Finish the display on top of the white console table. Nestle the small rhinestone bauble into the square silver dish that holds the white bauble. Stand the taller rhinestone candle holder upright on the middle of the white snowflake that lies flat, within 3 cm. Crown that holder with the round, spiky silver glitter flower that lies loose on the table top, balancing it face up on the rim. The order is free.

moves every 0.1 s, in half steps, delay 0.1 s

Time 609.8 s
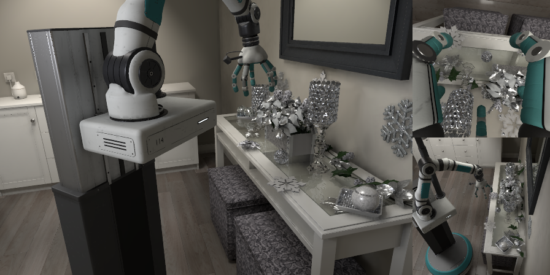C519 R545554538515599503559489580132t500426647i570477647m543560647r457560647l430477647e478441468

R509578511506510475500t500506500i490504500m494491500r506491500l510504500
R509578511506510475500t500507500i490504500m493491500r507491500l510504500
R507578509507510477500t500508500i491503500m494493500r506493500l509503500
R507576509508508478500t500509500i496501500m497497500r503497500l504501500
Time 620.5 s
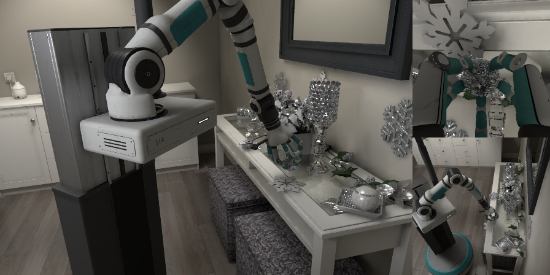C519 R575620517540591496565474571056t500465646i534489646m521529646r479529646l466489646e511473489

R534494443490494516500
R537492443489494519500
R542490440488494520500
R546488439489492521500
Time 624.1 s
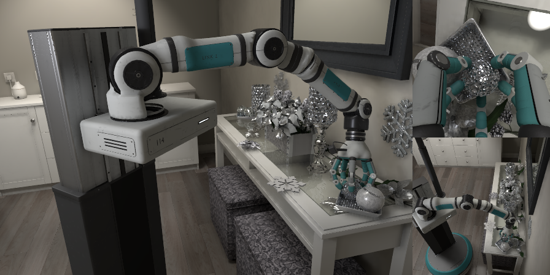C519 R614627476489594468548533581060t500463646i535488647m522530646r478531646l464488647e539513469

Rt500499500i501499500l499499500
Ri501500500l499500500
hold
Ri501500500
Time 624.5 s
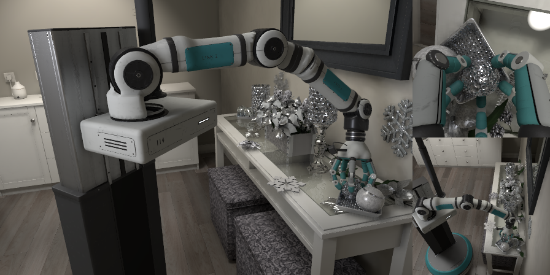C519 R614627476489594468548533581062t500461646i537488647m523531646r477531646l463488647e539513469

hold
hold
R496496501t500499500
Rm500501500
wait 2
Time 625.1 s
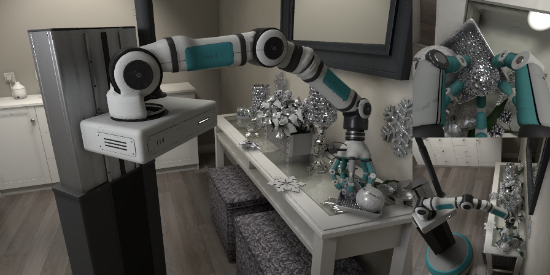C519 R614627476489594468548533581063t500460647i537488647m523532646r477532646l463488647e539513469

R497486500t500498500i502499500m502502500r498502500l497499500
R498470504t500495500i506498500m504505500r496505500l494498500
R499450508502500499500t500492500i509497500m505507500r495507500l491497500
R497434510504500499500t500490500i510497500m506508500r494509500l490497500
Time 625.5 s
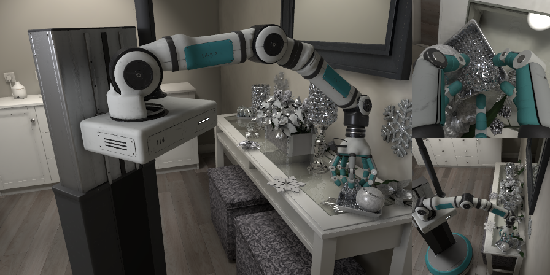C519 R614623477490594468548533581070t500457647i541487647m525535646r475535646l459487647e538510469

R499412511508500497500t500489500i511497500m506509500r493509500l490497500
R497400512509500495500t500489500i511497500m507509500r493510500l489497500
R495394514509500495500t500489500i511496500m507509500r493509500l489496500
R494394515509500495500t500489500i511496500m507509500r493509500l489496500
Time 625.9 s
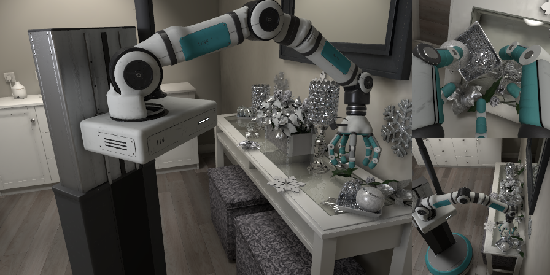C519 R614604480493596473549527583097t500443647i554483647m533545647r467546647l447483647e535495468

R494392515511500494500t500489500i511496500m507510500r493509500l489496500
R494392515511500494500t500489500i511497500m507510500r493509500l489497500
R492394516511500494500
R494394518509500495500r498504500
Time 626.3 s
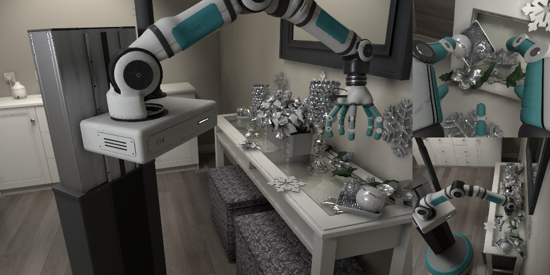C519 R614580484497598481550518585126t500429647i567478647m542557647r458557647l433478647e528478466

R492394522509500495500
R491396525511498494500
R490398533511498494500
R488402540510500497500
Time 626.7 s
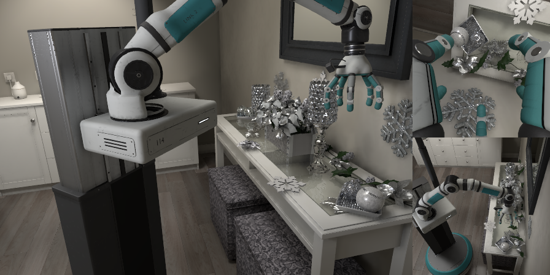C519 R613558489502599488550509586130t500427647i569478647m543559647r457559647l431478647e520466464

R489412554512500496500
R489424567511500494500
R487440581511500494500
R486458592511500494500
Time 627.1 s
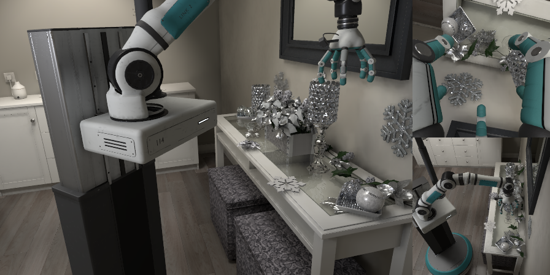C519 R611540503506600496550500587130t500427647i569478647m543559647r457559647l431478647e514461465

R484476596511500494500
R484492596511500494500
R485502585509500495500
R487506571508498497500
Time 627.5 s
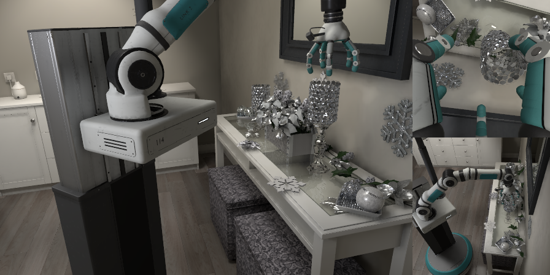C519 R608536524510599504550492586130t500427647i569478647m543559647r457559647l431478647e513462472

R491506550508498497500
R493506531
R495502514
hold
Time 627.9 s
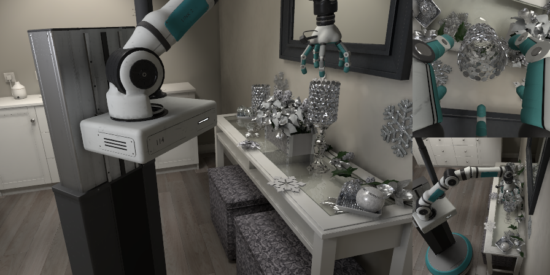C519 R607538534511599507549488586130t500427647i569478647m543559647r457559647l431478647e513464476

hold
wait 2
R496508498t500503500i499500500m499499500r501499500l501500500
R497522500498502501500t500507500i496501500m497496500r503496500l504501500
R497542500497502502500t500509500i493502500m495493500r505493500l507502500
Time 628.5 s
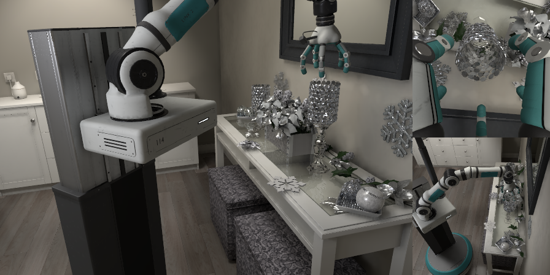C519 R607539534511599508549488586130t500427647i569478647m543559647r458559647l431478647e513465476

R497556500497500505500t500510500i491503500m494492500r506492500l510503500
R497562500497500505500i490503500m494491500r506491500l511503500
R499558498497500502500t500505500i489503500m494491500r506491500l511503500
R497544500497500502500t500504500i489503500m493491500r506491500l510503500
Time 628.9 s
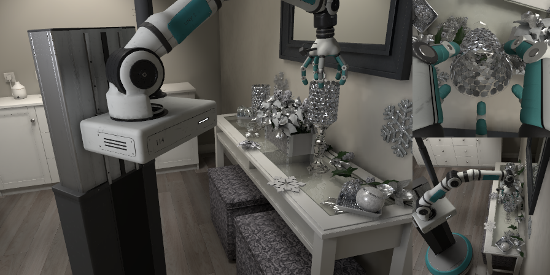C519 R607550534508600505550492586108t500439647i560481647m537550647r464550647l441481647e516469478

R496528498t500505500i495501500m497496500r503496500l504502500
R496514498t500506500i500500499m500501500r500501500l500500499
Rm500501500r499501500
Ri493503499m495494499r505494499l507502499
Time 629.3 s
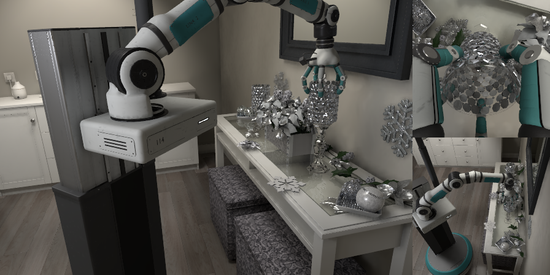C519 R607557534507600504550494586096t500444647i553482647m533545647r467545647l447483647e517472480

Rt500513497i479507496m486480495r514480495l521507496
Rt500523495i467511491m479470490r522470490l533511491
Rt500526493i465512488m477468487r523468487l536513488
Rm477469488r523468488
Ri466513489m477470488
Rt500524494r522469489l535512489
Ri467513489m478471488r522470489
R497494500
R497484500t500523494i468513490m478471489r521470489l534512490
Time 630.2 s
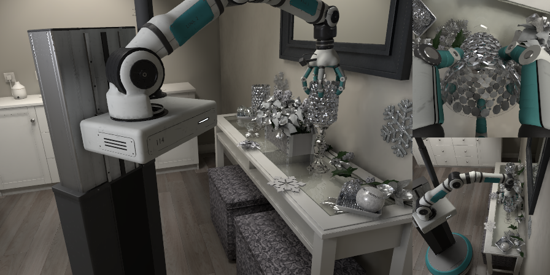C519 R607558534507600503550494586091t500447646i550483646m531543646r468544646l449483646e518472480

R496470498501500502500
R487452490
R473444478
R450452463
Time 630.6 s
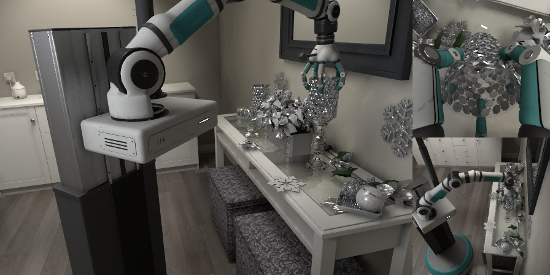C519 R605552533506600504550494586091t500447646i550483646m531543646r468544646l449483646e516470479

R433472451
R426488444
R426492444i469514490m478472489r522470489l533513490
R426492444
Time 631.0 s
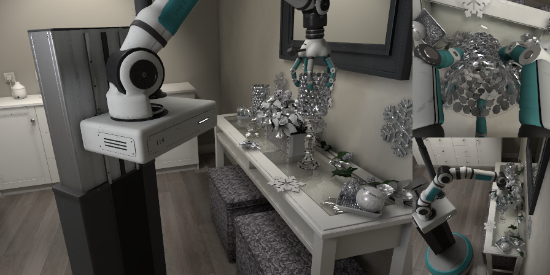C519 R592548522506600504550493586091t500447646i550483646m531543646r468544646l449483646e505455471

R426492444
R428492444
R431496447r521471490
R445508459
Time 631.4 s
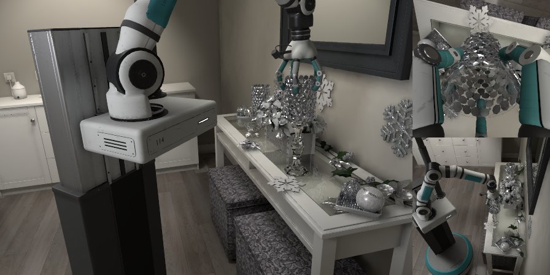C519 R576548510506600504550493586091t500447646i550483646m531543646r468544646l449483646e492445462

R462520471
R482526486r522470489l533514490
R493524495
R497516500
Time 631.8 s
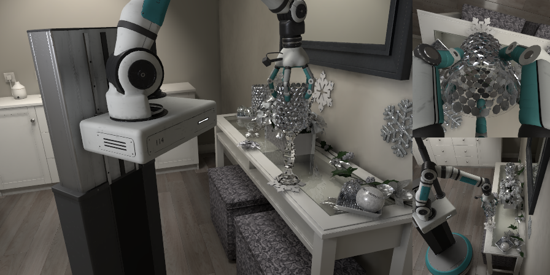C519 R570554505506600504550494586091t500447646i550484646m531544646r468544646l449484646e487441459

R497508500r521471489
hold
hold
R499498498
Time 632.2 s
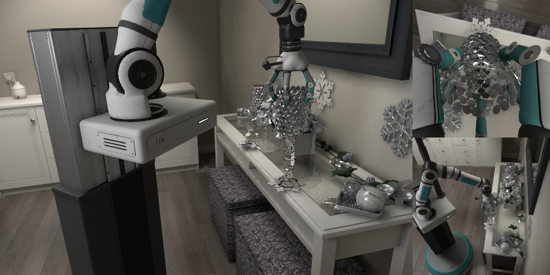C519 R570556505506600504550494586091t500447646i550484646m531544646r468544646l449484646e489442460

hold
R499494498
Rt500522495i470514490m478473490r521471490l532514490
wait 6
Rt500520495i471513491m479473490r520472490l531513491
R497498500t500510498i486507497m490487497r510486497l515507497
Rt500500501i500500501m500500501r500500501l500500501
Rt500499500i501500500m500501500r500501500l499500500
hold
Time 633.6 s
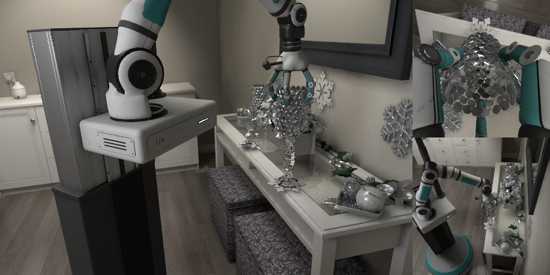C519 R570556505506600504550494586095t500446647i552483647m532545647r467546647l447483647e489442460

Rt500500499m500500499r500500499
Rt500499500i501500500r499500500l499500500
Rt500495500i505498500m503503500r497503500l495499500
Rt500490500i509497500m505507500r495507500l491497500
Ri511497500m505507500r496506500
Ri506498500m503504500r498503500l496498500
